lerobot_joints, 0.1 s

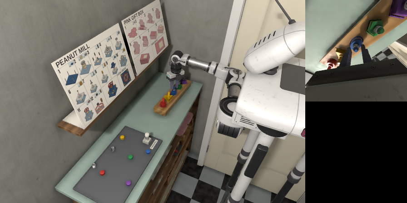R joints 87 93 -86 89 -87 94 -145, 652 -381 100, 0 1 -100, -55 -84 -1, 29. Torso joints 614. Base. Camera 233 817 1015, 34 -69 -64, -90 -44 1
{"j1.pos": 87.4, "j2.pos": 92.8, "j3.pos": -85.7, "j4.pos": 88.9, "j5.pos": -87.0, "j6.pos": 94.1, "j7.pos": -145.1, "grip.pos": 26, "t1.pos": 614.4, "forward.pos": 0.0, "left.pos": 0.0, "turn_left.pos": 0.0}

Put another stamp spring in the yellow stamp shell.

{"j1.pos": 87.1, "j2.pos": 94.6, "j3.pos": -83.8, "j4.pos": 91.3, "j5.pos": -85.3, "j6.pos": 95.0, "j7.pos": -142.4, "grip.pos": 29, "t1.pos": 614.4, "forward.pos": 0.0, "left.pos": -0.1, "turn_left.pos": 0.0}
